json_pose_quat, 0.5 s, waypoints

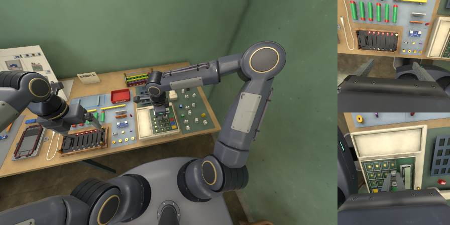R 377 -35 57, 0 0 -100, 100 1 0, 12. L 300 265 178, 0 0 -100, 0 -100 0, 110. Base. Head -12 57. Camera 40 -13 606, 53 -11 -84, -20 -98 0
{"right": {"position": [0.377, -0.035, 0.057], "rotation": [0.003, -0.703, -0.711, -0.001], "gripper": 0.012}, "left": {"position": [0.300, 0.265, 0.178], "rotation": [0.000, -1.000, 0.000, 0.001], "gripper": 0.110}, "base": [0.000, 0.000, 0.000], "head": [-0.203, 0.999]}

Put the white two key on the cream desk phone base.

{"right": {"position": [0.376, -0.036, 0.053], "gripper": 0.027}, "left": {"position": [0.301, 0.265, 0.178]}}
